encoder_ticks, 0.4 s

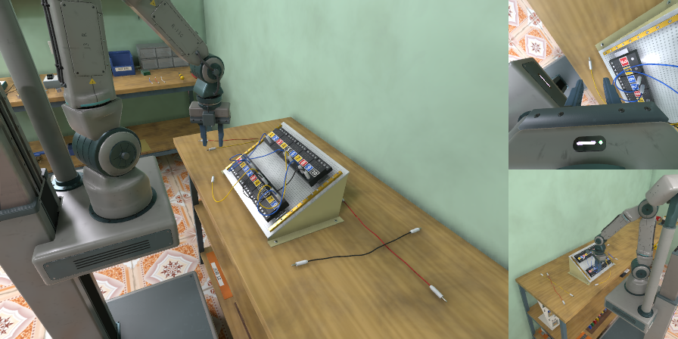R joints -32 -2 -16 142 4 38 -53, 335 88 151, 2 6 -100, 91 -42 -1, 37. Torso joints 484. Base. Camera 124 -675 564, 35 76 -55, 91 -41 1
1688,2022,1866,3659,2093,2486,1449,37,484,0,0,2048

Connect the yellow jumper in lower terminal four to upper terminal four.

1754,2119,1830,3705,2439,2415,726,37,484,0,0,2048
